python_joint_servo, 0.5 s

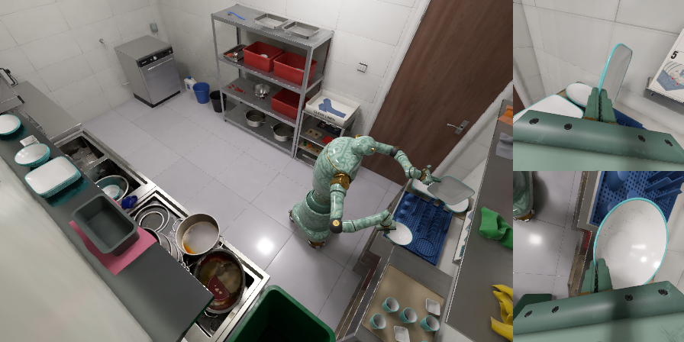R joints 64 77 -39 120 117 -100 137, 479 -350 986, 35 19 -92, 85 34 40, 2. L joints 88 26 -70 98 38 -113 -71, 697 173 1100, 92 34 -20, 34 -94 -6, 3. Torso joints 253. Base. Camera 98 -1433 2499, -31 56 -76, 87 49 1
right.servo_j([1.117, 1.352, -0.680, 2.096, 2.041, -1.742, 2.399])
right.gripper.move(0.002)
left.servo_j([1.531, 0.448, -1.221, 1.713, 0.662, -1.972, -1.244])
left.gripper.move(0.003)
torso.move(0.253)
base.move(0.000, 0.000, 0.000)

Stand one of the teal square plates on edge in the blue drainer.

right.servo_j([1.114, 1.356, -0.677, 2.099, 2.039, -1.734, 2.395])
right.gripper.move(0.000)
left.servo_j([1.520, 0.426, -1.341, 1.681, 0.543, -1.939, -1.300])
left.gripper.move(0.000)
